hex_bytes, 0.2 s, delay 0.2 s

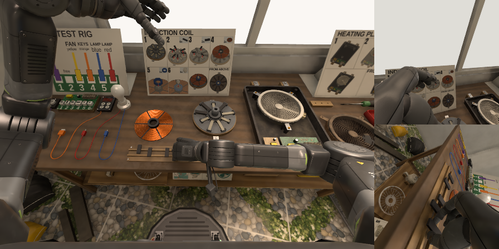R -10 563 275, 3 87 49, -100 0 6, 5, tips 15 32 124, 16 62 125, 6 43 74, -10 40 66, -21 39 60. L -59 164 409, 73 68 9, -1 14 -99, 96, tips 15 12 123, 21 -106 124, 4 -106 125, -13 -107 122, -28 -104 102. Base. Head 0 52. Camera 585, 0 81 59, 100 0 0

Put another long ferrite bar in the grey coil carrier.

800800800800800800FFF80B83D7EF80B7DC7F28018007E58018007E58067FE7EC800800800800800800000800800800800800800800800800800800800800800800800800800800800
